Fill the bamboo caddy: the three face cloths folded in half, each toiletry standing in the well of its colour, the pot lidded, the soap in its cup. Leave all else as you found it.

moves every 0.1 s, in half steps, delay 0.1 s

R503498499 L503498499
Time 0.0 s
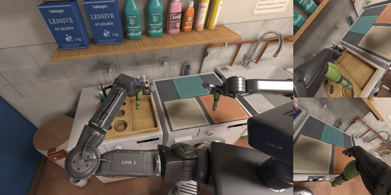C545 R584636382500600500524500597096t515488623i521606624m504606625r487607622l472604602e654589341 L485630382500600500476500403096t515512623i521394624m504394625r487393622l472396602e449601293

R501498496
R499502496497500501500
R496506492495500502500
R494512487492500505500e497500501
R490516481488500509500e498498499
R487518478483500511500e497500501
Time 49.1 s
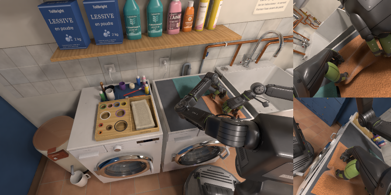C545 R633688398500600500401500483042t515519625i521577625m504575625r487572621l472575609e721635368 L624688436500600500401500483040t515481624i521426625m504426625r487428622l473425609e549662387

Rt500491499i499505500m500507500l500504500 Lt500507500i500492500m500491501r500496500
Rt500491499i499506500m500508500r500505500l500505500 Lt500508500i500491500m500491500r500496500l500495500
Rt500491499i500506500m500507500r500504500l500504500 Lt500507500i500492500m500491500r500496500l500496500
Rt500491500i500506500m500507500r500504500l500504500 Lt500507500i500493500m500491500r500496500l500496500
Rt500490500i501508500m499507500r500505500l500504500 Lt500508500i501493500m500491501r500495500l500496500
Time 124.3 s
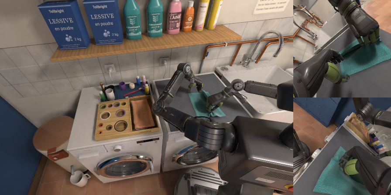C545 R603683401500600500401500485000t516546621i518562626m504558626r487552622l472555610e690629370 L577669437500600500401500484054t515488624i521419626m504418625r487418622l472416609e515653383

L503498497
hold
hold
R503500497502500501500 L505502498t500499500r500502500l500502500
Rt502517491i502481493m501492496r500502500l500501500 L507506498t500494500i500503500m500502500r500504500l500504500
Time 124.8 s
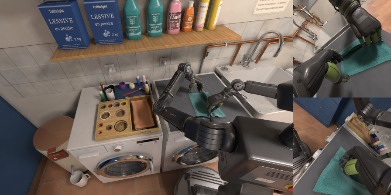C545 R603683401500600500401500484000t516546621i518562626m504558626r487552622l472555610e690629370 L578669437500600500401500484054t515488624i521419626m504418625r487418622l472417609e515653383

R501502498t500502499i502490497m500497498r500505500l500504500 L506506500t500496500m500504500
R501502498t499488503i502498499m500503500r500508499l499508500 L506506500t500492499i500505499m500503499r500505500l500504500
R501504498t498486503i501499499r500507500l500507500 L509508499t500498500i500503500m500504500r500503500
Rt498485502i501502499m500506500r500507500l500506500 L509508499t500492499i500504500m500502500r500504500l500503500
R501502496t499492501i501503500l501504500 L506506500t500499500m500504500
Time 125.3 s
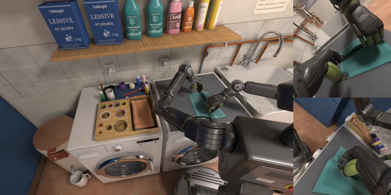C545 R602684401500600500401500484010t515535624i521560625m504560625r487560622l472562610e690630370 L580672437500600500401500484043t515481624i521424625m504423625r487423622l472422609e516654383

R501502496t500495500i500505500m500504500r500505500l500505500 L506506500t500494500i500504500m500501500r500504500l500503500
R503504499t500499500r500503500 L509506499t501485497i500509498m500505499
R503502499t500497500i500504500m500504500r500504500l500505500 L509506499t500498500i500504500m500505500r500504500l500504500
R501502496 L509506499
R501502496 L507506498t500501501i500500501m500500501
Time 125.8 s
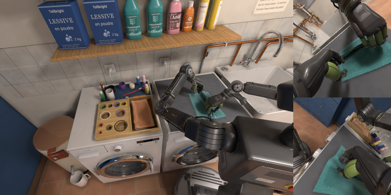C545 R603686401500600500401500484024t515527624i521566625m504567625r487567622l472569610e690631370 L581675438500600500401500484028t515473623i521431625m504429625r487429622l472427609e517656383

L505504498t500503501i500499500m500501500
hold
R501498498
L501496498
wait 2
R501494496 L503500499t500499500
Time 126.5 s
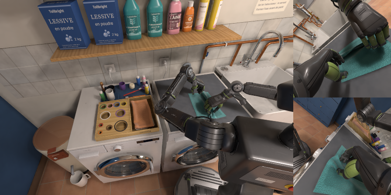C545 R603686401500600500401500484026t515526624i521567625m504568625r487568622l472570610e690631370 L582675438500600500401500484031t515476624i521430625m504430625r487430622l472427609e518656383

R501490496 L503502499r500501500l501502500
R501484498 L503504497t500495499i500502500m500501500
R501480498 L503504497t500499500i500503500m500503500r500502500l500502500
R501476498 L504506499t500495499i500502500m500501500
R501476498 L504508499t500500501i500503500m500503500r500503500l500502500
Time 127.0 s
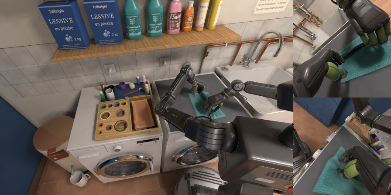C545 R602683401500600500401500484026t515526624i521567625m504568625r487568622l472570610e690629370 L582677438500600500401500484026t515473624i521432625m504432625r487431622l472429609e518657383

R501482498 L504508499t500495499m500501500r500502500
R499488497t500501500i500501500r500499500l500499500 L504506499t500501500m500502500l500502500
R492492497i500500501m500499500 L504506499t500496499i500502500
R484496496i500501500m500501500 L503504499t500503500i500499500m500499500r500501500l500501500
R472500496t501505499i500498500m500499500l500499500e473494509 L503504499t500498500i500501500m500501500
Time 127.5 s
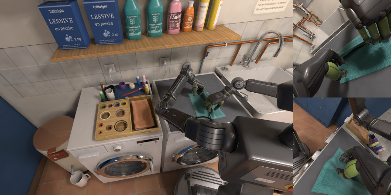C545 R601679401500600500401500484025t515527624i521567626m504567625r487567622l472569610e689628371 L583680439500600500401500484021t515470624i521435625m504434625r488433622l472432609e518658382

R459500496t501500500i500499500m500501500r500499500l500498500 L502502501t500503501i500499500m500499500
R455500496t501504499i500497500m500499500 L503502499t500497500i500502500m500501500l500501500
R457502495t500499500i500498500m500497500r500499500 L503502499t500492498i500505499m500502499
R470502495t500503500m500499500r500499500 L503504499t501487496i500507498m500504499
R482502496t500509498i499496499m500498499 L503506499t500503501i500499501m500501501
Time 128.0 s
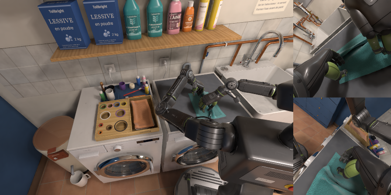C545 R590680400500600500401500484020t516530624i521565625m504566625r487566622l472568610e679628374 L583681440500600500401500484015t515466623i521438625m504435625r488434622l472433609e519658382

R492506497t500501500i500499500m500499500 L503506497i500496501m500500501
R499508497t499497501i500501500 L501508496m500499501
R503510499 L501508498
R503514499 L501510498
R501516496 L501510498
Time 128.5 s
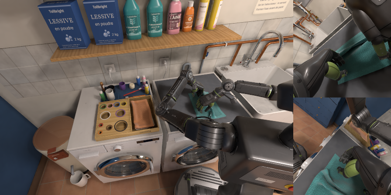C545 R588683401500600500401500484019t515530624i521564625m504565625r487565622l472568610e678630374 L583684440500600500401500484021t515471624i521435625m504435625r488434622l472433609e519659382

R501518496t500499500 L501512498
R501516498 L501510496
R501514498 L501510496
R501512496e496504501 L501506498
R501508496e497498501 L503504499
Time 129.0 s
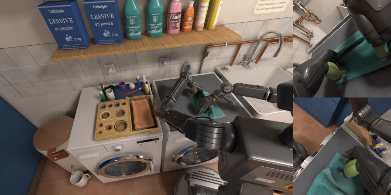C545 R588688400500600500401500484021t515529624i521565625m504565625r487565622l472568610e678632373 L583687439500600500401500484021t515471624i521435625m504435625r488434622l472433609e519661381

R503502499
hold
Lt499500500i501500500
Rt501500500 Lm500499500
hold
R499502497 L499500497
R497502497 L495500496i500499501
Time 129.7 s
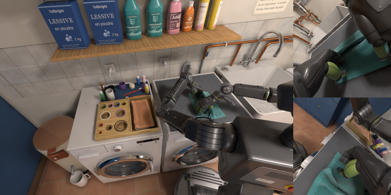C545 R588688400500600500401500484021t515529624i521565625m504565625r487565622l472568610e677632374 L584688440500600500401500483021t515471625i521436625m504436625r488434622l472433609e519661381

R495500496i500500501m500501501 L491500495m499499501
R491500495i500501501 L489500496
R487502495 L485502495
R483502494t501503500 L481502493t500502500
R482502491i500503501 L477502494i500503499
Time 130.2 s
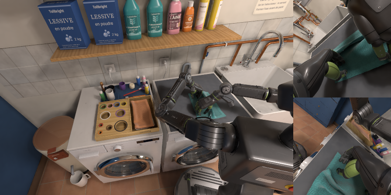C545 R586688400500600500401500484022t515526625i521563625m504564625r487565622l472568610e675632374 L581687439501600500401501484022t515470624i521433626m503433626r488434622l472433609e517661380

R482502491i500504501m500502501e485518499 L477502494m501502499
R481502493t501506499e485518499 L477502494t500502500
R481502493t501507499m500503501e485516499 L479502494i499503499m501503499
R482502491i500504500m500503500 L479502493
R482502491t500507498 L477502492i499503499
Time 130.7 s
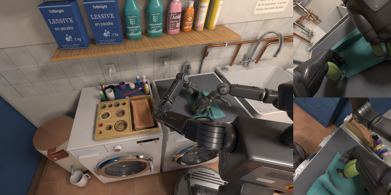C545 R582688399500600500401500484021t515528625i521564626m504565626r487565622l472568610e672634374 L576687438501600500401501484022t515471624i521434626m504434625r488434622l472433609e513660377

R482502491 L477502494i500503499m500502499
R482502491i500503501 L479502494t500503501
R483500494 L479502494
R483500494t500501500m500501501 L479500493t500502501i500501500m499500500r500504500l500503500
R484500492 L477502492t501497499i500502499m500501500r500506500l500505500
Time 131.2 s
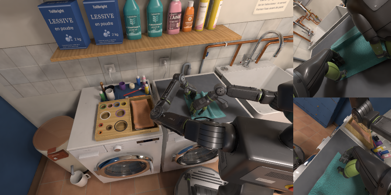C545 R578688398500600500401500484018t515532623i521564625m504565625r487565622l472568610e669634374 L571688437501600501401501484020t515470624i521435625m504436625r488434622l472433609e510660375

R484500492t500500501 L477502494t501494498i500503499
R484500492t500499500 L479502494t501496499l501503500
R482500491 L479500493t500499500i500503500
R482502491 L479500493
R483502494 L479502493
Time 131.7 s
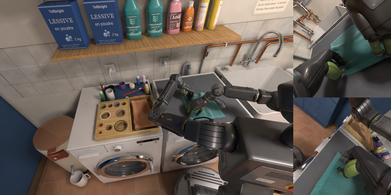C545 R572688397500600500401500484020t515529624i521565626m504565625r487565622l472568610e664635375 L565687436501600501401501484014t516465623i521436625m504436625r488440622l473438609e506658372

R483500494t501501500 L479502494t500502501r500501500l500501500
R484500492 L477502494t500503501i500502499
R484502492i500504500 L477502494i500502500
R483500494 L477502492t500503501
R481500493t501502500i501504501 L479502493
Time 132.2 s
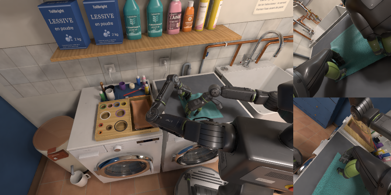C545 R569688397500600500401500484021t515528624i521564625m504565625r487565622l472568610e661635375 L561687435501600501401501484016t516466623i521434625m504436625r488441622l473439609e504658370

R484502492 L479504493
R488500493 L481504493r500501500l500501500
R488500493 L483504494
R489502494t501505499i500501500 L485504495t499502501
R493502495m500501500 L489504496
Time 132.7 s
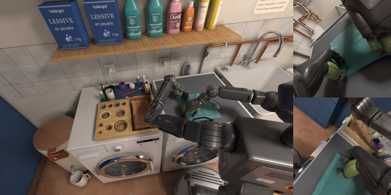C545 R565688396500600501401500484023t515527625i522566626m504565625r487565622l472568610e657635374 L556687434501600501401501484018t516467624i521432626m504436625r488442622l473440609e501657368

Rt501505499
Lm500501501
Rt501505499
Ri499501500 Li500506499r500501500l500501500
Lt500501500m500502500
R497500497 L492504497i500506499
R495500496 L491504497
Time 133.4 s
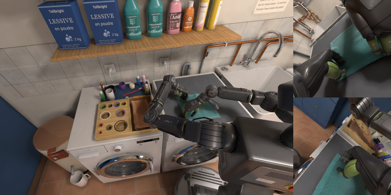C545 R564688396500600501401501484021t515529624i521565625m504565625r487565622l472568610e656635374 L556687434501600501401501484017t516466624i521433626m504437626r488443622l473441609e501656368

R495500496t501504499 L489504496
R495500496 L487504495
R493500495i500500501 L485504495
R493500495 L485504495
R493500495t500502500i501501501 L487504495
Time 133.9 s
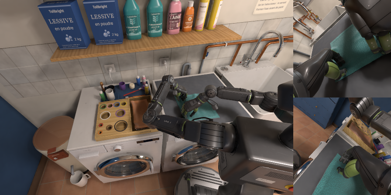C545 R563688395500600501401500484018t515531624i520564625m504565625r487565622l472568610e655635374 L553687434501600501401501484017t516466624i521433626m504437626r488443622l473441609e500656367

Rt500501500m500502501 L489504496
R498498495 L493502495
R499494496t500499500i500504500r500501500 L495498496
R501486496i500504500m500502501 L497490497t499503500i500504499m500500499r500498500l500498500
R503480497t500498500i500504500m500502500l500501500 L499482497t499504500i500501499m500498499r500494500l500494500
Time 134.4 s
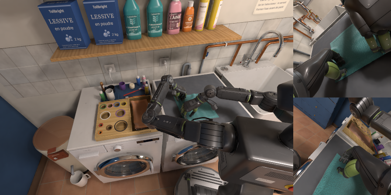C545 R562688395500600500401500484020t515530624i521566626m504566626r487566622l472568610e655635374 L552687433501600501401501484015t516467624i521435626m504438626r488443622l473441609e499655367

R504480499t500498501i500501500m500500499 L503482497t500505501i500498500m500496500r500491500l500493500
R505482498t500495500i500501499m500502499r500503500l500504500e499486502 L507484498t500505500i500495500m500495500r500491500l500492500
R511488500i500501500 L513490500l500494500
R520494503t500495500i500503500m500504500r500505500l500505500 L523494502t500504500i500496500m500496500r500496500l500494500
R532494505t500496500i500503500 L535496504i500498500
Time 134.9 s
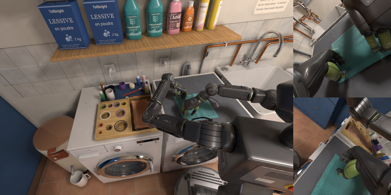C545 R564684396500600500401500484029t515525624i521569625m504569625r487569622l472572610e657632375 L554684434500600500401500484027t515474624i521432625m504432625r488432622l472430609e500655368

R540494506t500495500i500505500m500505500r500505500l500504500 L544494507t500503500i500497500m500497500r500497500l500496500
R546496508 L550494508
R550496509t500495500i500505500m500505500r500505500l500505500 L554496509t500503500i500497500m500497500r500496500l500497500
R550496509r500503500 L554496509
R546498508t500495500i500504500m500505500r500504500l500505499e535498498 L550496508t500504500i500497500m500497500r500497500l500497500
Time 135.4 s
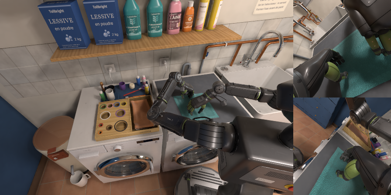C545 R575683398500600501401500484041t515519624i521575625m504575625r487576622l472577610e666632375 L566683436500600500401500484034t515477624i521428625m504428625r488428622l472426610e507657374

R540498506i500503500m500503500r500503500e530494498 L545496505r500498500
R534496506t500495500i500504500m500504500r500504500l500504500 L537498505t500503500i500497500m500498500r500498500l500498500
R523498502t500497500 L525498502m500498500
R511498500t500497500i500503500m500502500r500503500l500502500 L513498500i500499500l500499500
Rt500499500 L505500498
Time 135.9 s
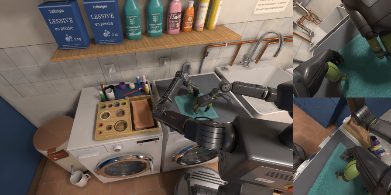C545 R584683400500600500401500484052t515513624i521580625m504580625r487581622l472583609e675632374 L576684438500600500401500484041t515481624i521425626m504425625r487425622l472423610e514659379

R503498499t500499500m500501500 L501502498
L501502498
L503500497
L503500497
hold
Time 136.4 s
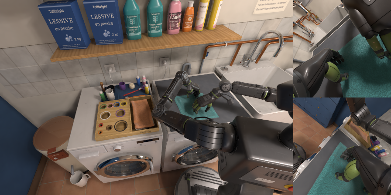C545 R584683400500600500401500484054t515513624i521581625m504581625r487582622l472583609e675632374 L576684438500600500401500484042t515481624i521425626m504425625r487425622l472423610e514659379

hold
hold
L497500497e494492500
L493502495e492494497
L491502497
L489506494
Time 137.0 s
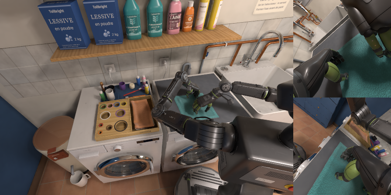C545 R584683400500600500401500484054t515512624i521581625m504581625r487582622l472583609e675632374 L575685438500600500401500484042t515481624i521425626m504425625r487425622l472423610e512659378

L493506495
L499504497
L501504498
L501506498
L501506498
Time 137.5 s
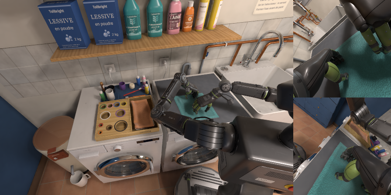C545 R584683400500600500401500484054t515512624i521581625m504581625r487582622l472583609e675632374 L573687438500600500401500484042t515481624i521425626m504425625r487425622l472423610e512659377

L501504498
hold
hold
Lt501497500i500502500r500505500l500505500
Lt501492499i500504499m500501500
Lt501490499i499505499m500502500
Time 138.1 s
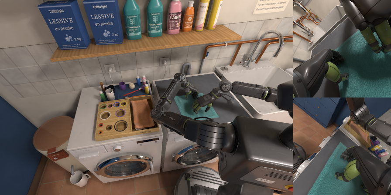C545 R584683400500600500401500484054t515512624i521581625m504581625r487582622l472583609e675632374 L573688438501600500401501484041t515481624i521425625m504425625r487427622l472425610e512659377

Lr500502500l500502500
Lt500492499i500505500m500503500r500502500l500502500
Lt500495499m500503500r500502500l500502500
Lt500496499i500504500m500504500r500502500l500503500
Lt500499500r500503500
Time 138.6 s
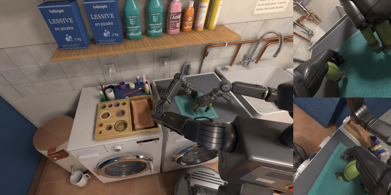C545 R584683400500600500401500484054t515512624i521581625m504581625r487582622l472583609e675632374 L574688438501600500401501484029t515472623i521429625m504426625r488431622l472429610e512659377

Ll500502500
Lt500501501i500502500
Lt500499500i500503500m500504500r500501500l500502500
Lr500501500
Lt500496499i500505499m500504499r500502500
Lt500497499m500504499l501501500
Lt500494499i500506499m500505499
hold
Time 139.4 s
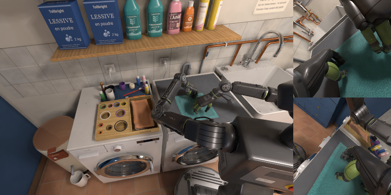C545 R584683400500600500401500484054t515512624i521581625m504581625r487582622l472583609e675632374 L574688438501600500401501484023t515469623i521432625m504430625r488436622l472433610e512659377

Lr500501500l500501500
Lt500498500m500503500r500502500l500502500
Lt500501500i500502500
Lt500502501r500502500l500502500
Lt500503501
L499500496t500503501i500501500
L499498496r500501500l500501500
L499492497
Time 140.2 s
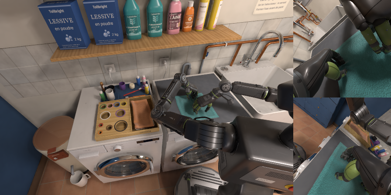C545 R584683400500600500401500484054t515512624i521581625m504581625r487582622l472583609e675632374 L574687438501600500401501484020t515468624i521434625m504433625r488438622l473436610e512659377

L501486498r500501500
L503482497t500502500
L503484497t500505500i500497500m500498500r500493500l500493500
L501488498t500507500i500494500m500495500r500491500l500491500
Lr500491500l500492500
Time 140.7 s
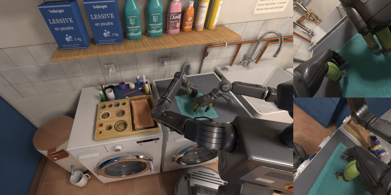C545 R584683400500600500401500484054t515512624i521581625m504581625r487582622l472583609e675632374 L573685438500600500401500484026t515473624i521432625m504432625r488433622l472431610e512658377

Li500497500l500495500
hold
Lt500504500i500497500m500497500r500496500l500496500
hold
hold
hold
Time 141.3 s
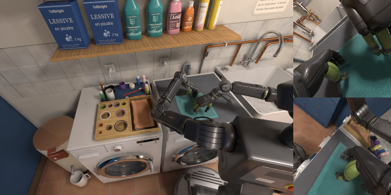C545 R584683400500600500401500484054t515512624i521581625m504581625r487582622l472583609e675632374 L573684438500600500401500484037t515479624i521427625m504427625r487426622l472425610e512658377

L503496499t500504500i500497500m500497500r500497500l500496500
hold
Li500497500
L501498496
Lt500503500i500496500m500496500r500497500l500497500
Li500497500
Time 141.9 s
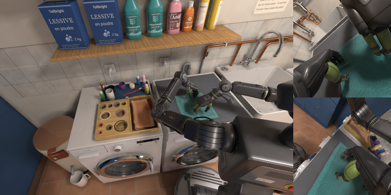C545 R584683400500600500401500484054t515512624i521581625m504581625r487582622l472583609e675632374 L574684438500600500401500484045t515483624i521423625m504423625r487423622l472420610e512658378

Lr500497500
hold
Lt500502500i500498500m500499500r500498500l500498499
hold
hold
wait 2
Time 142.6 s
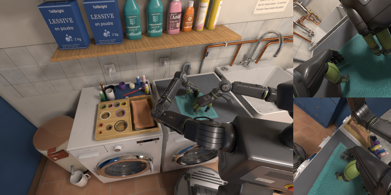C545 R584683400500600500401500484054t515512624i521581625m504581625r487582622l472583609e675632374 L574684438500600500401500484053t515487624i521419625m504419625r487418622l472416609e512658378

L501500498
L501504498
L503506497
L503508497
L503508499
L501508498
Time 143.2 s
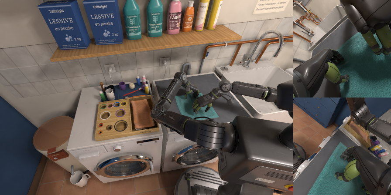C545 R584683400500600500401500484054t515512624i521581625m504581625r487582622l472583609e675632374 L574687438500600500401500484053t515487624i521419625m504419625r487418622l472416609e512659377

L501506496
L501504496
hold
Lt501501501
Lm500499501
hold
Lt501499500r500504500l500504500
Lt501495500i500503500m500501500r500506500l500506500
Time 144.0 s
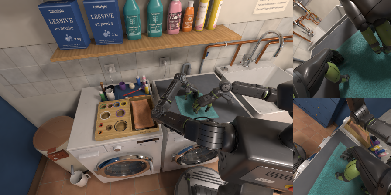C545 R584683400500600500401500484054t515512624i521581625m504581625r487582622l472583609e675632374 L574687438501600501401501484053t515487625i521419625m504419625r487418622l472416609e512659377

L501504498t501490499i500505500m500502500
Lt501488499i500506500m500503500l500503500
Lt501490499r500502500l500502500
Li500505499m500504499r500503500l500503500
Lt500497500i500504500m500504500r500504500l500504500
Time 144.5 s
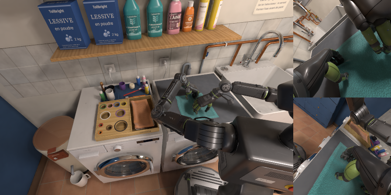C545 R584683400500600500401500484054t515512624i521581625m504581625r487582622l472583609e675632374 L574688438501600501401501484043t516479624i521422625m504420625r487425622l472423609e512659377

Lt500499500
Lt500501500i500502500m500503500r500501500l501501500
Lt499503500m500504500r500497500l501497500
Lt500497500i500502500m500501500r500500499l500500501
Lt500492499i500504499m500502499r500501500
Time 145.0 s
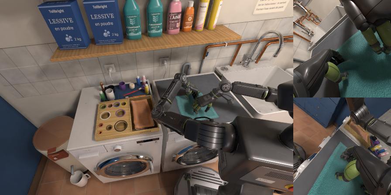C545 R584683400500600500401500484054t515512624i521581625m504581625r487582622l472583609e675632374 L574688438501600501401501484041t516479624i521424625m504422625r487427622l473424609e512660377

hold
Lt500491498i500505499m500503499l500502500
Lt501489498i500507500m500505500r500501500
Lt501488497i499508499
Lt501485496i499511498m500507499r500502500l500502500
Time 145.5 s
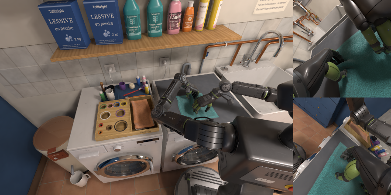C545 R584683400500600500401500484054t515512624i521581625m504581625r487582622l472583609e675632374 L574688438501600500401501484025t516466622i521429625m504424625r487429622l472427610e512660377

L497502497i499510498m500507499r500503500l500503500
Lt500494499r500504500l500504500
Lt500499501i500504500m500506500r500504500l501504500
Lt500501501i500502500r500504500
Li500503500r500503500l500503500
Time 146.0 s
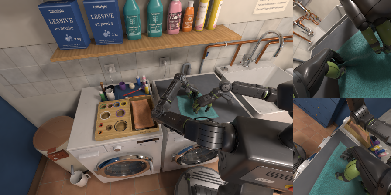C545 R584683400500600500401500484054t515512624i521581625m504581625r487582622l472583609e675632374 L574688438501600500401501484009t517457620i520437624m504430625r487433622l472431610e512660377

Lt499501501m500504500r500503500l500503500
hold
Lt500497499i500504499m500505499r500502500l500502500
Lt501494498i500506499m500506499r500502500l500502500
Lt501493498r500502500
Lt501491496i500507498m500506498
